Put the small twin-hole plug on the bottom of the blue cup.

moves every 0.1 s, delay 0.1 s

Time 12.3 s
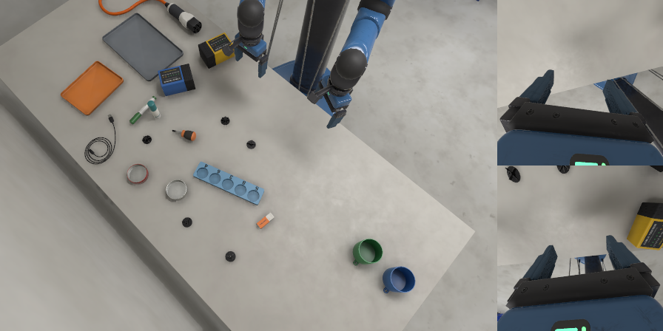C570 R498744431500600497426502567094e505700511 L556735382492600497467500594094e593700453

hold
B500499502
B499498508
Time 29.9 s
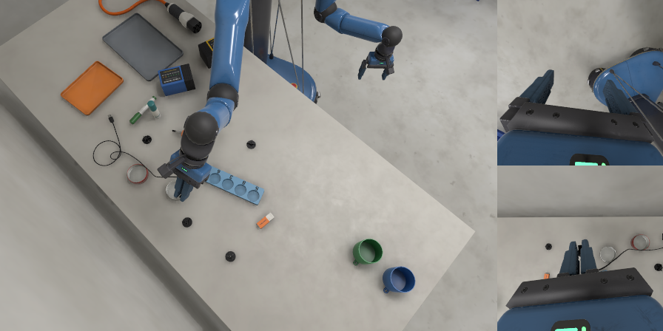C570 R456719307470584454415499553010e480726389 L632816470500600491400500502094e579781530

R549489480503491498500
R549489480503491498500
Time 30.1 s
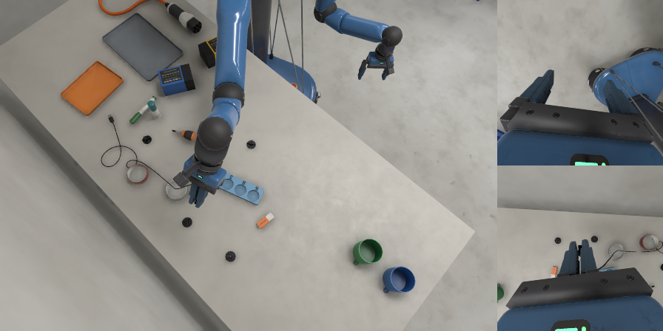C570 R467716302474585455412498547010e485720386 L632816470500600491400500502094e579781530

R549489480503490498500
R547489481503490497500
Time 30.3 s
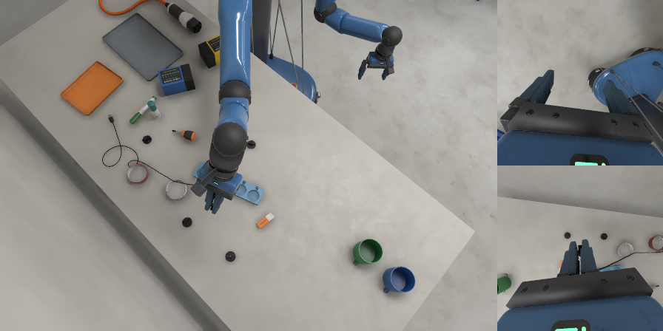C570 R481713297480587456408498539010e490713384 L632816470500600491400500502094e579781530

R542491484503492498500
R534492487502494498500
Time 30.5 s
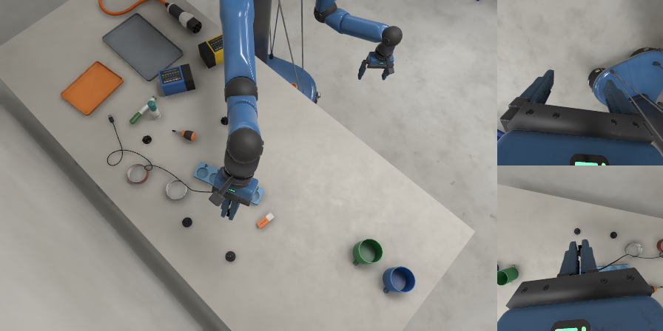C570 R490712293484589457405499533010e494706383 L632816470500600491400500502094e579781530

R519495493501496499500
R505498498
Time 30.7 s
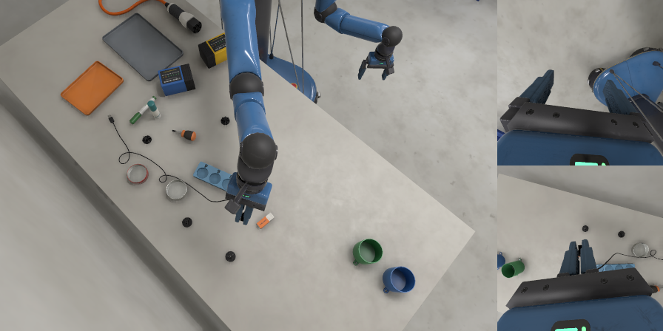C570 R495710291486589457405499530010e496702382 L632816470500600491400500502094e579781530

hold
hold
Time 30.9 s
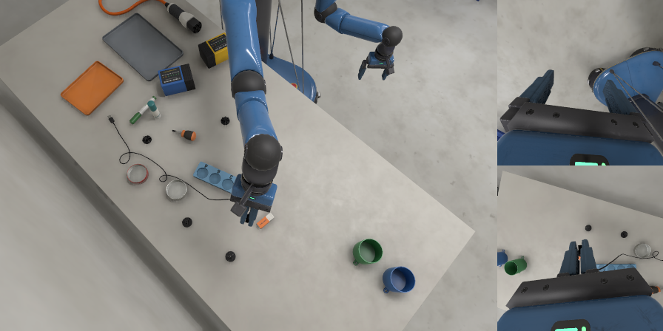C570 R495710291486589457404499529010e496702382 L632816470500600491400500502094e579781530

hold
hold
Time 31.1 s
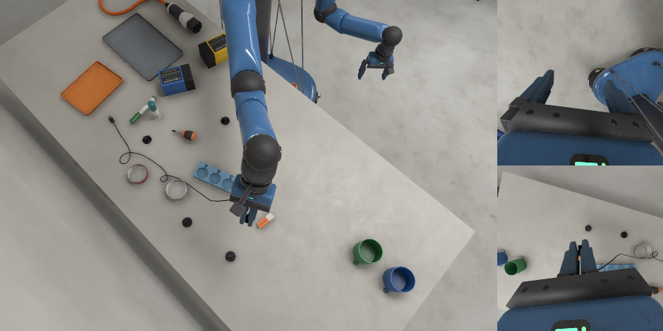C570 R495710291486589457404499529010e496702382 L632816470500600491400500502094e579781530

hold
B502501500
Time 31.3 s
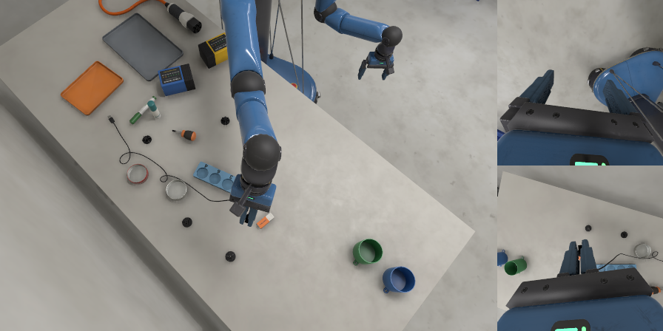C570 R495710291486589457404499529010e496702382 L632816470500600491400500502094e579781530

B505502500
B508503500
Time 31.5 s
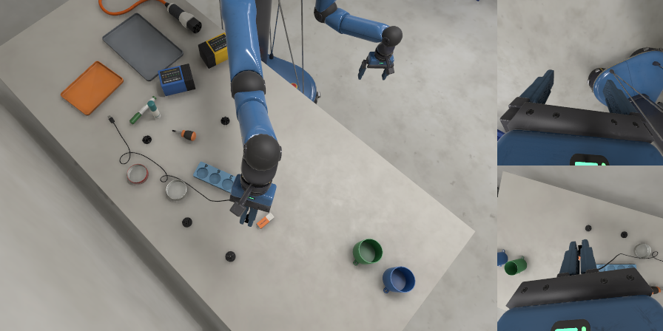C570 R495710291486589457404499529010e497702382 L632816470500600491400500502094e580781529

B512503500
B515505500
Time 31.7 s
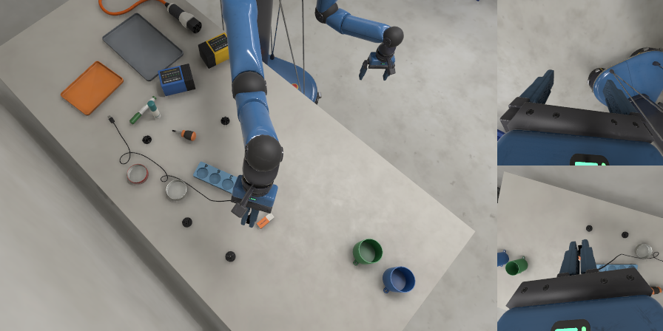C570 R498710289486589457404499529010e499702380 L635816468500600491400500502094e582781528

B518506500
B521507500
